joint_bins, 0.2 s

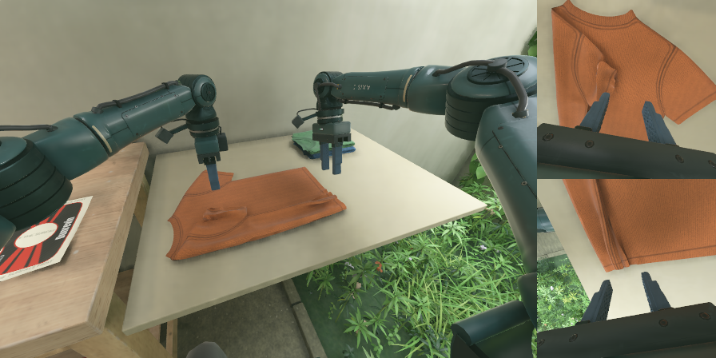R joints 113 31 -127 56 -55 101 -75, 526 -310 88, -34 -2 -94, 94 3 -34, 46. L joints 96 0 -87 46 96 -99 -41, 558 3 86, -8 -1 -100, 100 3 -8, 51. Torso joints 267. Base. Head -15 36. Camera 111 -22 391, 78 -21 -58, -26 -97 0

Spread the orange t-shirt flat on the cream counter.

130 130 128 132 128 127 130 106 129 130 128 133 128 128 131 118 128 160 133 111 128 128
